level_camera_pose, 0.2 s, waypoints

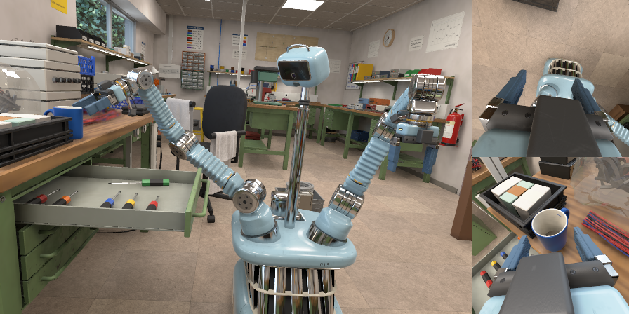R -474 95 976, -60 47 -65, -74 0 68, 90. L 511 180 844, 0 100 0, -100 0 -4, 94. Camera 344, 2 22 98, 100 -8 0
R381524494440547435426500568090 L628545461500600500400500496094

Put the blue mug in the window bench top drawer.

R376528489440547435426500568090
